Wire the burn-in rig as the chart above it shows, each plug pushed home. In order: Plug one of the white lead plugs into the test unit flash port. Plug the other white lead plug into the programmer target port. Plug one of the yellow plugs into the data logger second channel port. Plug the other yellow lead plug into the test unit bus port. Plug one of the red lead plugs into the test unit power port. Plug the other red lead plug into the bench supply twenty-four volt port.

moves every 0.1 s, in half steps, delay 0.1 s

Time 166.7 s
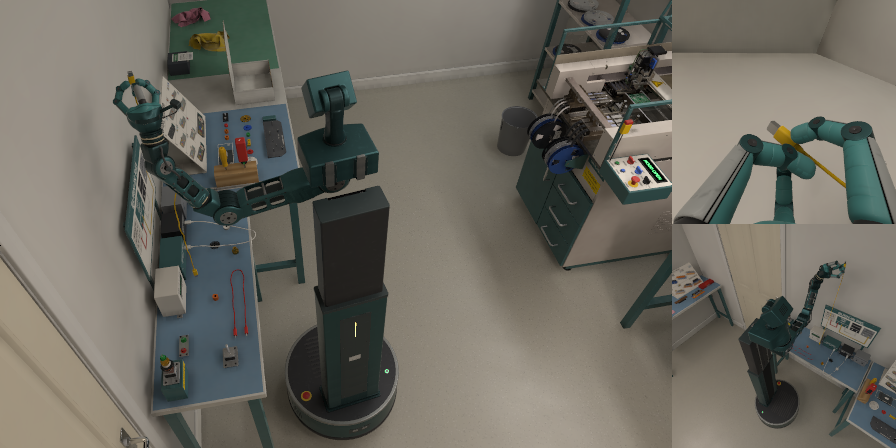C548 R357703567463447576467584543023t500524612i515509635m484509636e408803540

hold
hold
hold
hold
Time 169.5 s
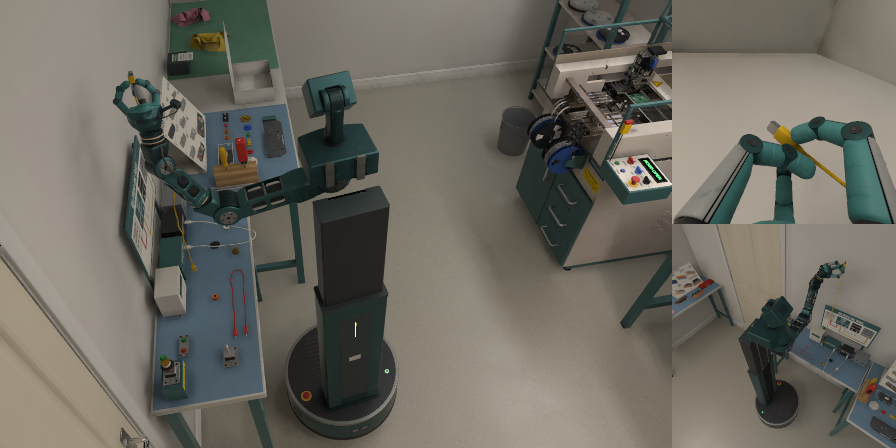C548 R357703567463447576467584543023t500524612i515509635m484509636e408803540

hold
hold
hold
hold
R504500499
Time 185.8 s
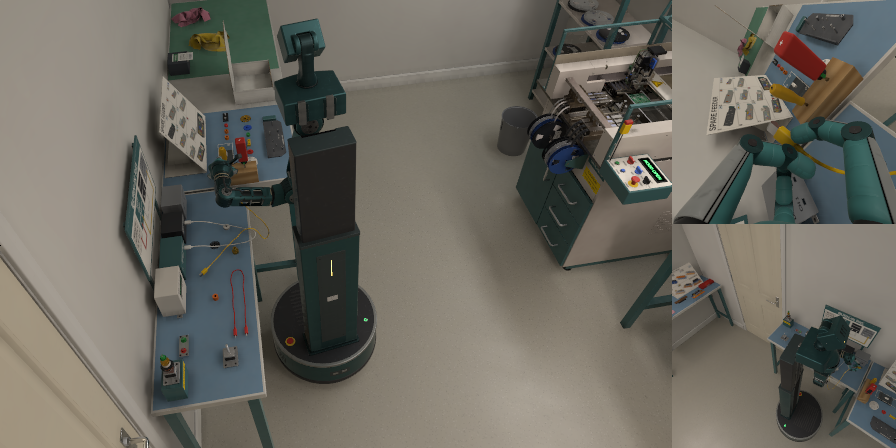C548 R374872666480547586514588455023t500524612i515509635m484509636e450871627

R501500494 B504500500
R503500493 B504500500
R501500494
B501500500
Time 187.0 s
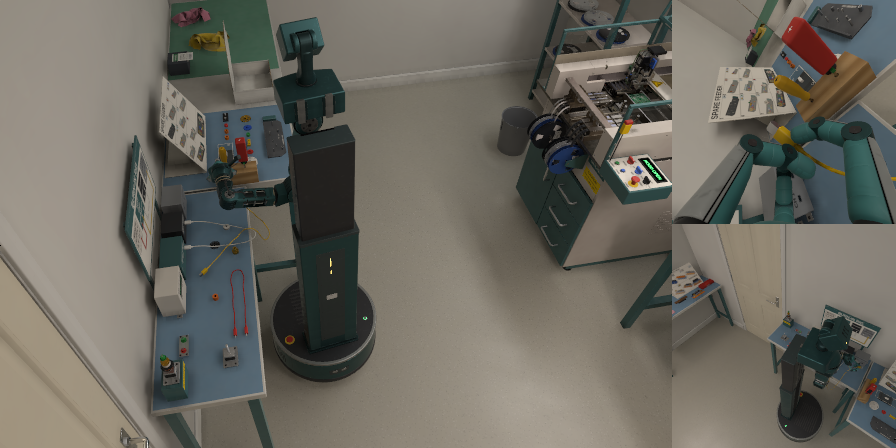C548 R369876666467541585523591465023t500524612i515509635m484509636e456872630

R444560499509438492500
R438566500500436493500
R432568499490438492500
R431570500482442491500
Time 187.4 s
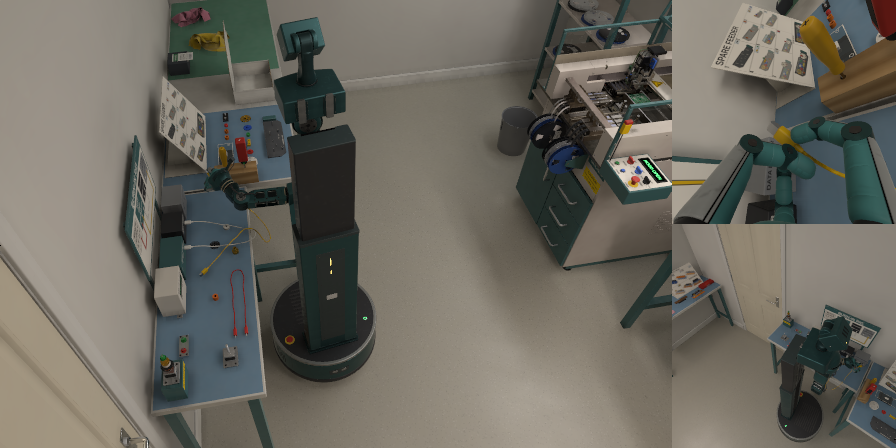C548 R356890665436543564540590480023t500524612i515509635m484509636e465873633

R431568500474446486500
R432568502469450482500
R442562503470452479500
R456556505475454473500
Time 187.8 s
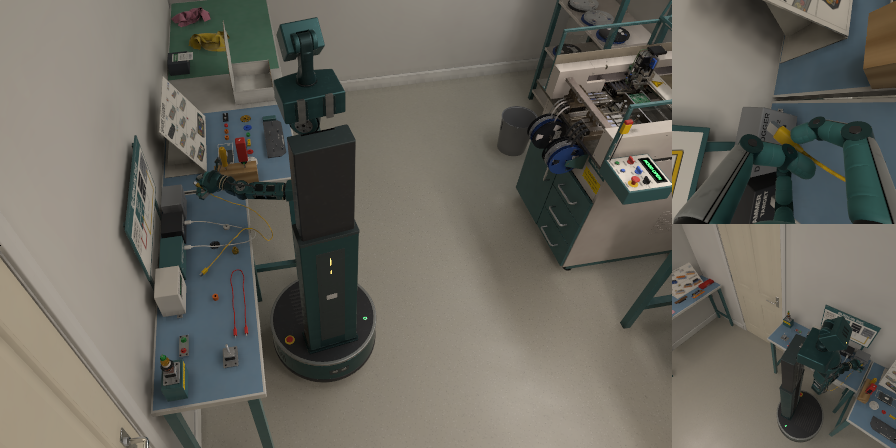C548 R342904664425560528557580481023t500524612i515509635m484509636e460873635

R477548508486454471500
R494540509495452470500
R504536507498456472500
R503530505501464476500
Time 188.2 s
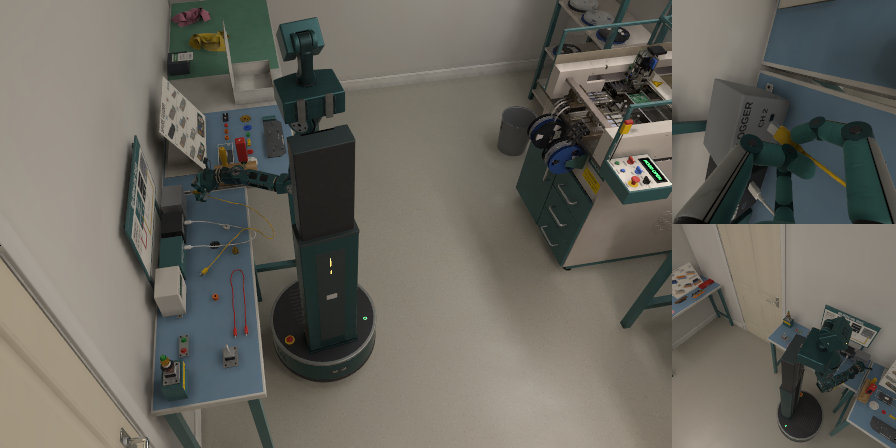C548 R340914664435576501576565498023t500524612i515509635m484509636e451871640

R488522501501478483500
R476516497499490488500
R472512494
R475510495501500497500
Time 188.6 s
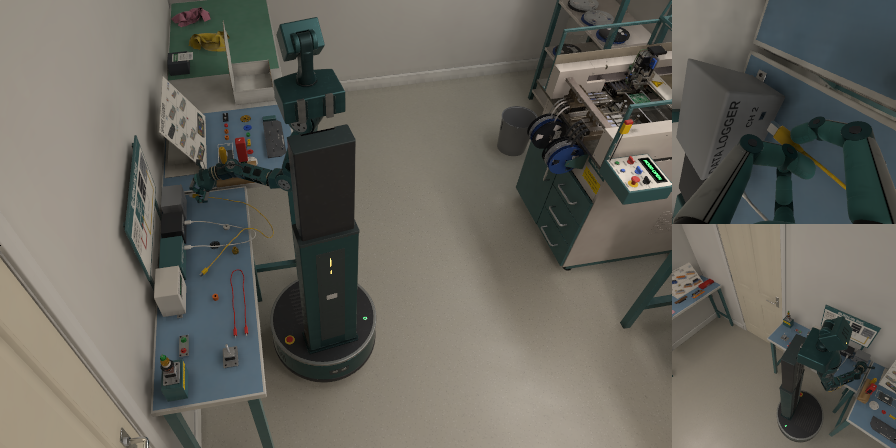C548 R336918664443582494581558507023t500524612i515509635m484509636e444869643

R485506496
hold
hold
hold
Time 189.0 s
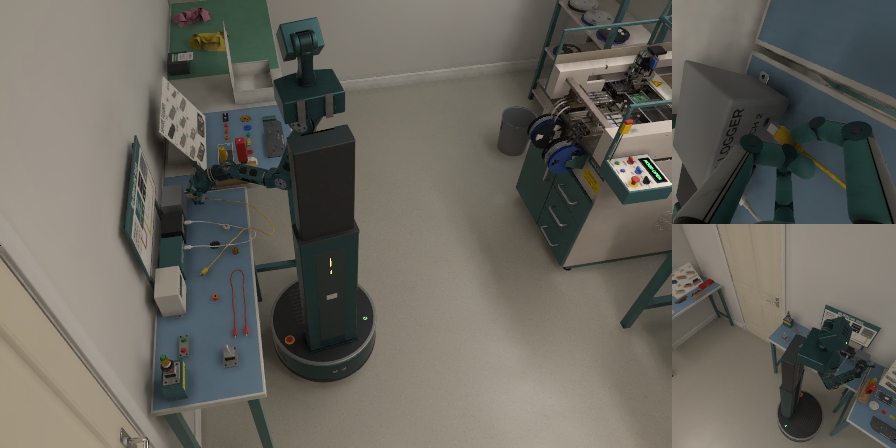C548 R334919663443582495582557507023t500524612i515509635m484509636e442869643

hold
R493500500499500498500
R487500499
R484500498
R489500498
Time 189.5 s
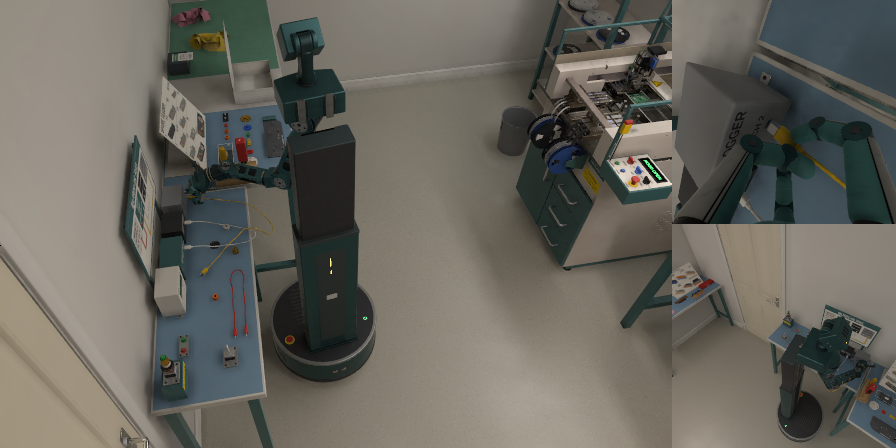C548 R333919663444582494582557506023t500524612i515509635m484509636e440868644

R490498499
R487496499
hold
hold
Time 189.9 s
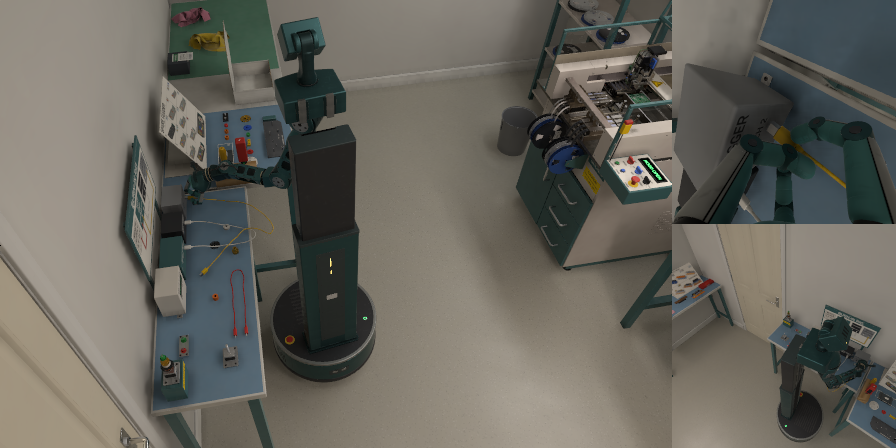C548 R332919663444583494582556506023t500524612i515509635m484509636e439868644

R487496499
hold
hold
hold
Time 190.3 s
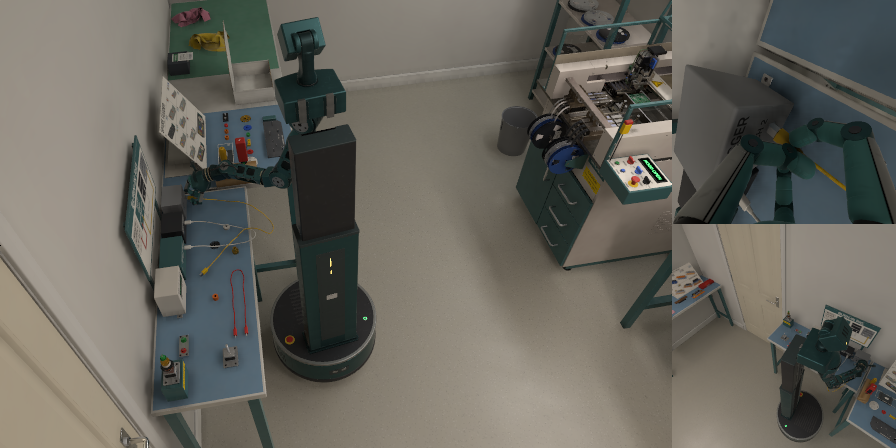C548 R331919663444582494582557506017t500524610i510505625m486508636e438868644

hold
R497500499500502500500
hold
hold
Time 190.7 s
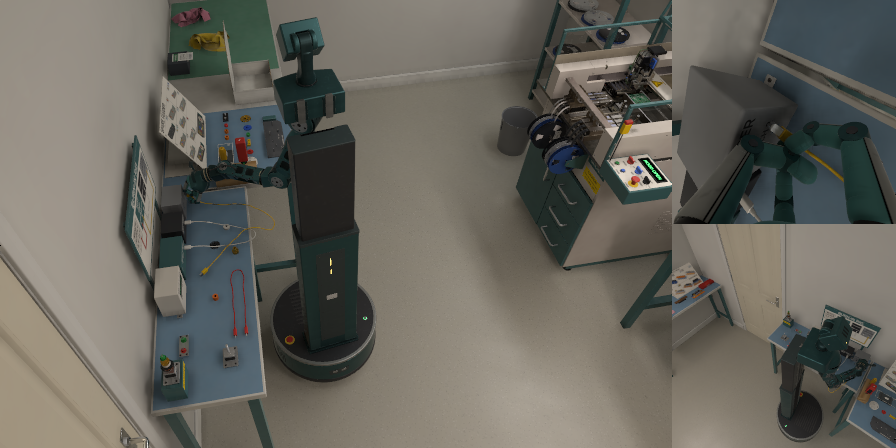C548 R331919663443582495582557506013t500524607i510506623m492505637e438868644

hold
hold
Rt500505499i488493501m503498494
Ri493496505m481511508
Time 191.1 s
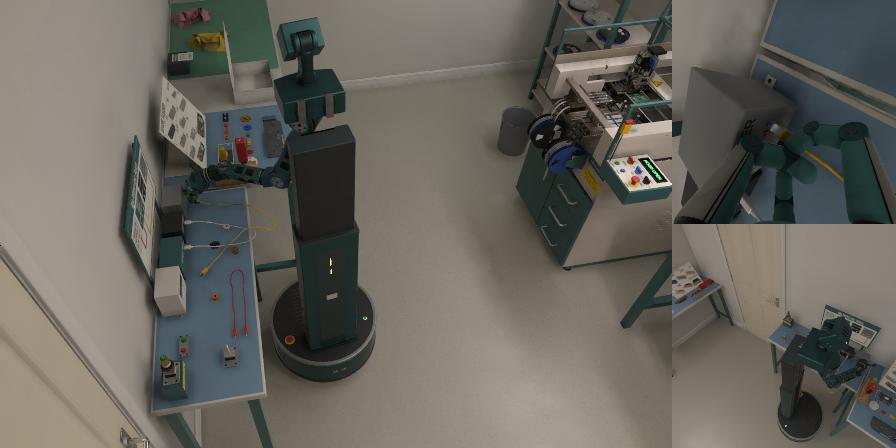C548 R330919663443582495582557506013t500524607i510505623m492505637e438868644

Rm478512510
Ri496498506m478513509
Ri501501507m494504506
Ri503502508m506497504
